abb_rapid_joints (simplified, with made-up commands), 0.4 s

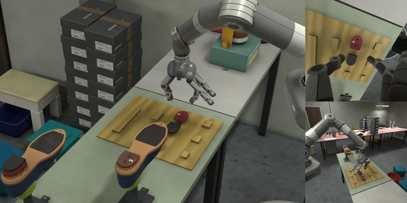R joints -17 57 -54 108 43 61 108, 524 -216 129, -3 1 -100, -98 22 3, 66, tips 0 -46 176, 30 124 157, 0 44 178, -30 124 157. Torso joints 856. Base. Camera 652 1450 1273, -1 -82 -57, -100 0 2
MoveAbsJ [-16.7,56.7,-54.1,107.9,42.9,60.5,107.9], v10, fine, tool0;
g_MoveTo 66.4;
Set_thumb [0.0,-45.8,176.0];
Set_index [30.3,124.3,157.4];
Set_middle [0.0,43.9,178.3];
Set_ring [-30.3,124.2,157.4];
Set_torso [856.2];
Set_base [0.0,0.0,0.0];

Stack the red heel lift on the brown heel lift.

MoveAbsJ [-12.5,65.3,-51.1,105.6,52.9,57.9,114.6], v200, fine, tool0;
g_MoveTo 67.4;
Set_thumb [0.0,-46.1,176.0];
Set_index [30.3,124.0,157.9];
Set_middle [0.0,44.3,178.4];
Set_ring [-30.3,124.1,157.4];
